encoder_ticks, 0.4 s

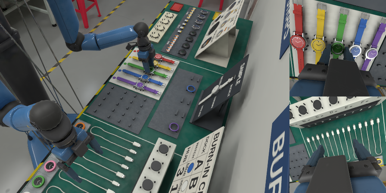R joints 2 10 122 0 -110 0, 527 -227 191, 39 0 -92, -2 -100 0, 94. L joints 33 -2 109 7 -95 -28, 417 401 35, 24 2 -97, 7 -100 0, 42. Torso joints 702. Camera 796 -383 858, -29 56 -78, 88 48 2
2067,2167,3437,2052,798,2043,94,2420,2022,3290,2123,971,1734,42,702

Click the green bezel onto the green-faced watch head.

2066,2167,3437,2052,798,2043,94,2419,2018,3275,2122,990,1733,32,702
